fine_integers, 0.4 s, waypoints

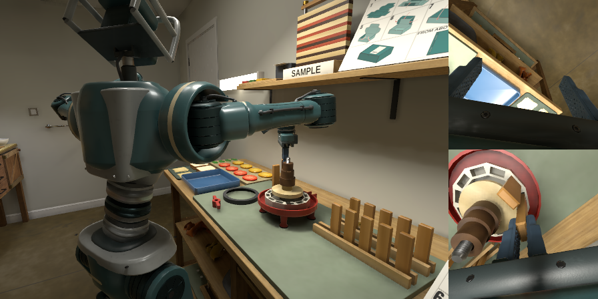R 550 -227 212, 0 -1 -100, 87 49 0, 11. L 302 359 353, 0 0 -100, 0 100 0, 110. Base. Camera -351 -561 461, 80 56 -20, 57 -82 -2
55032,-22724,21239,15874,27019,-99,1098,30207,35871,35323,-23,31410,-29,11000,0,0,0

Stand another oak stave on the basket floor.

55033,-22693,20239,15873,27025,-97,0,30177,35869,35331,-22,31408,-27,11000,-1,10,1
